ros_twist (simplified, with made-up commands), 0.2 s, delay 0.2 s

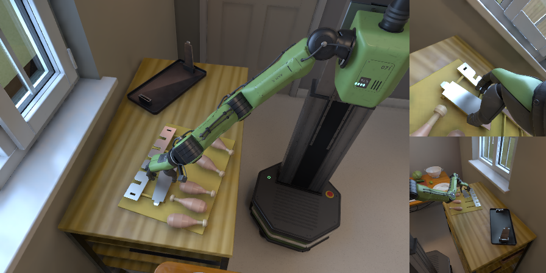R 498 -573 55, -10 0 -100, 11 -99 -1, 60, tips 15 9 124, 23 85 125, 6 84 125, -10 40 66. Base. Camera 970 -267 913, -62 -20 -76, -32 95 1

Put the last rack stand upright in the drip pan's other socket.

twist: {linear: {x: 0.001, y: 0.001, z: -0.033}, angular: {x: 0.02, y: -0.01, z: -0.01}}
gripper: {position: 0.060}
thumb: {thumb_x: 0.000, thumb_y: 0.000, thumb_z: 0.000}
index: {index_x: 0.000, index_y: 0.000, index_z: 0.000}
middle: {middle_x: 0.000, middle_y: 0.000, middle_z: 0.000}
ring: {ring_x: 0.000, ring_y: 0.000, ring_z: 0.000}
cmd_vel: {linear: {x: 0.000, y: 0.000}, angular: {z: 0.00}}
